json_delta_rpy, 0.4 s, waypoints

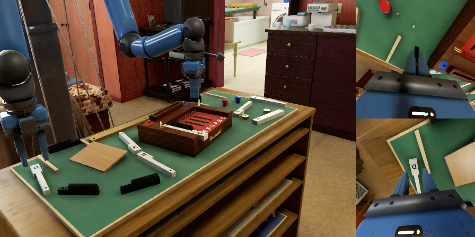R 393 -382 61, 1 0 -100, 35 94 0, 37. L 511 174 78, 1 0 -100, 24 -97 1, 9. Base. Camera 1075 -720 423, -54 75 -38, 82 57 -5

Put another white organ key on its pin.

{"right": {"position": {"x": -1.3, "y": -0.9, "z": -26.8}, "rotation": {"roll": -0.2, "pitch": 0.5, "yaw": -0.9}}, "left": {"position": {"x": 0.3, "y": -0.1, "z": 0.0}, "grip": 0.00}}
